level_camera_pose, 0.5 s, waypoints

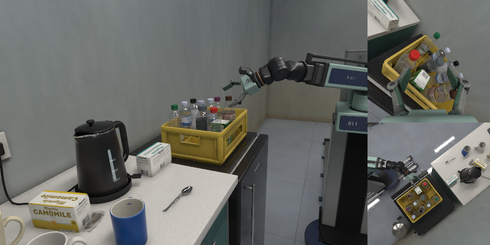R 170 236 1099, -83 49 27, -11 -62 78, 82. Base. Camera 455, -2 30 96, 100 6 0
R543559525417549527489438578082 B500500500

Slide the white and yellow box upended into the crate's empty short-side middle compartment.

R528559509420557520446418520082
